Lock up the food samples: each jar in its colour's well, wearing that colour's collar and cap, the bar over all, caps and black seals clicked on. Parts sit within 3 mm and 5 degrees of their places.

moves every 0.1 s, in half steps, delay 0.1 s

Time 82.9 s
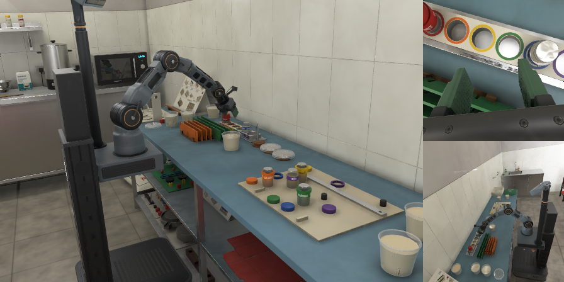C516 R521614744538580547577500437060e444528676

R511498390496518502500
R511500390496518502500
R512502389496520505500
R512502389497522503500
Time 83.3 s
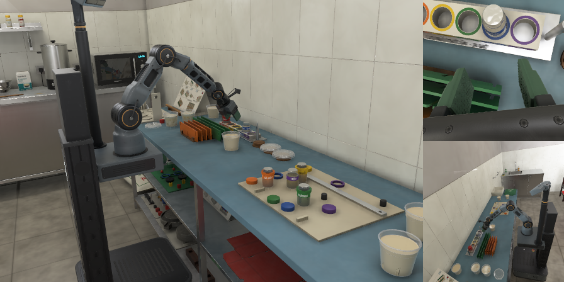C516 R523614721542581540568500427060e442522666

R510502387497522503500
R510502387497520503500
R511502390497520503500
R511502390499520502500
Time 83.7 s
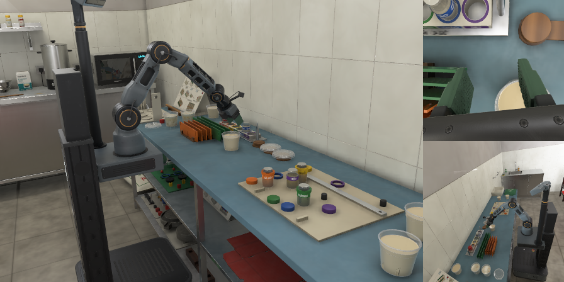C516 R525614697546583532556500417060e440518658

R511504390499518502500
R510506387499516502500
R510506387497518500500
R509506389498518499500
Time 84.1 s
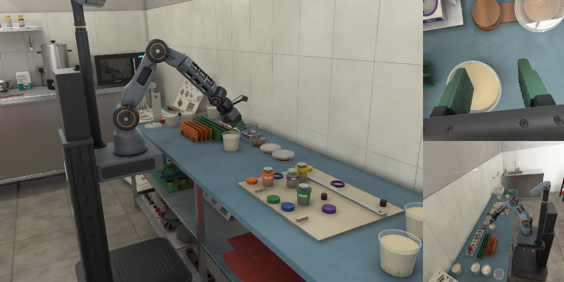C516 R528615674549584525545501411060e440517650

R508508390500516500500
R509508389501516498500
R511508390500518497500
R509510392500518497500
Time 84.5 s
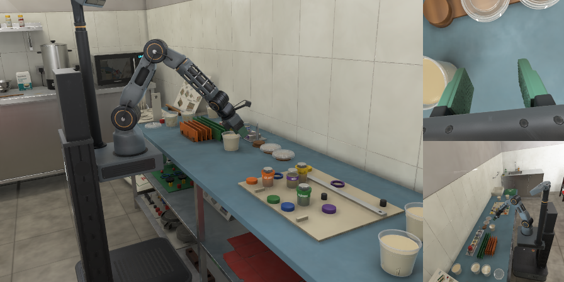C516 R530616647553583518532501405060e441517642

R509512392500516497500
R508514390500516497500
R508514390500516494500
R508512390500518494500
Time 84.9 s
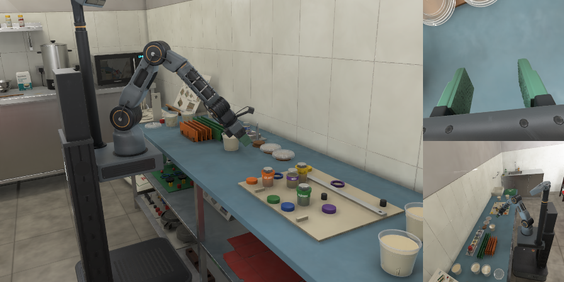C516 R532619627556582513522501402060e443520634

R508512390500518494500
R508512390500516494500
R508514390500516494500
R508514393500518494500
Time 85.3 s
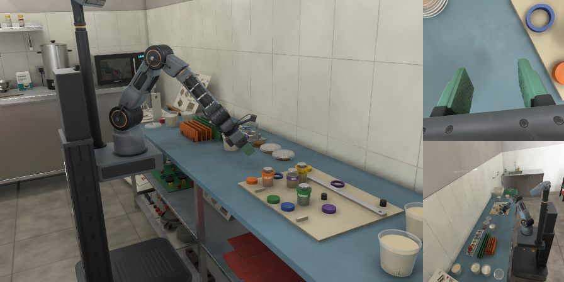C516 R534622601561579506509500400060e446524624

R507516395498518496500
R508522406500514497500
R505528425500512497500
R504530450500508497500
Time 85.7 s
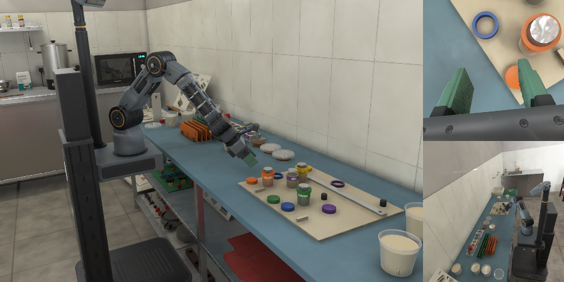C516 R535627581564577499498500400060e449531615

R503526476
R501518493
hold
R500500500
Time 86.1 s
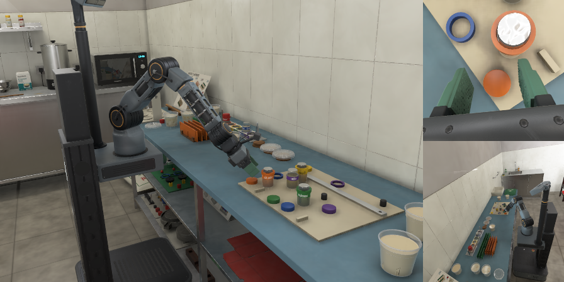C516 R535631578564577498496500400060e451534612

R500500500
hold
R500506500
R500514500
R499522502
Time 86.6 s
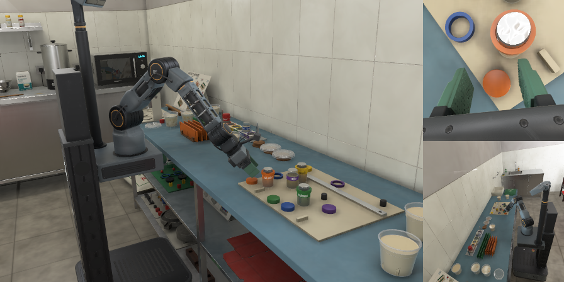C516 R535631578564577498496500400060e452535612

R500530503
R500532503
R500524500
R498512499
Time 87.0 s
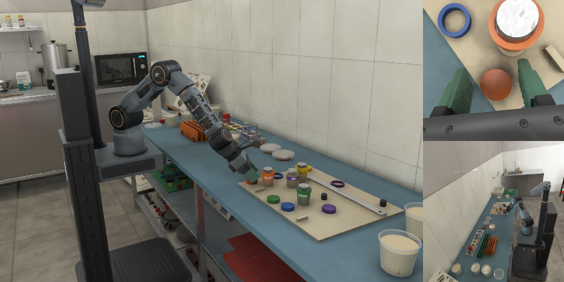C516 R535637578564577498496500400060e454538611

R500506500
hold
hold
R500498500500502500460
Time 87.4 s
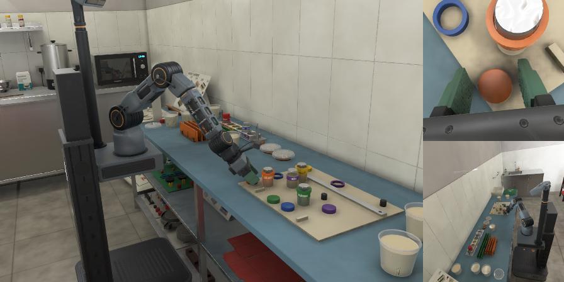C516 R535639578564577498496500400060e454538611

R500498500500502500460
R499500502500500500460
hold
R498500499500500500460
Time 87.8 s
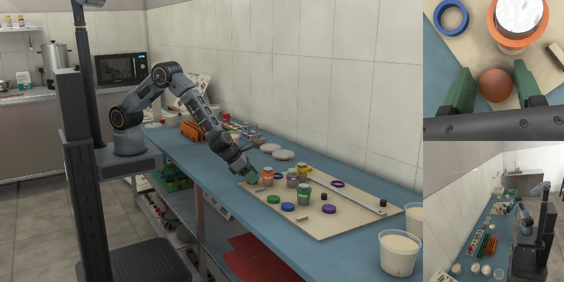C516 R535639578564577497496500400044e454538611

R500500500500500500460
R500500500500500500490
R500500500500500500490
R500494500500500500490
R500482500
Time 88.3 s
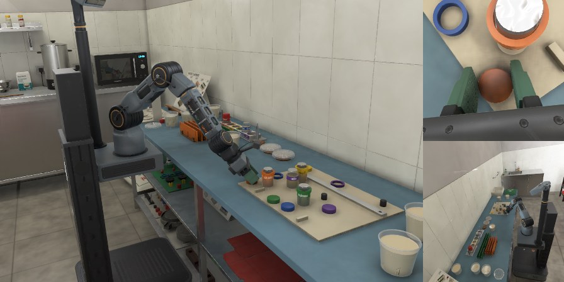C516 R535638578564577497496500400043e454538611

R500462500
R501440498500498500500
R505426494500492500500
R508424488500486500500
